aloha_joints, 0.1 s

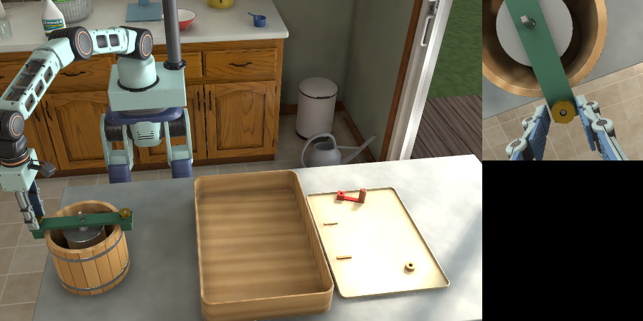R joints 26 62 14 39 -13 79 -101, 669 -246 218, 0 0 -100, 100 -10 0, 38. Torso joints 439. Base. Camera 1633 152 1092, -79 11 -61, 14 99 0
[0.449, 1.089, 0.249, 0.689, -0.227, 1.377, -1.761, 0.27, 0.439, 0.000, 0.000, 0.000]

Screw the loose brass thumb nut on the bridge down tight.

[0.463, 1.092, 0.289, 0.688, -0.261, 1.381, -2.022, 0.27, 0.439, 0.000, 0.000, 0.000]
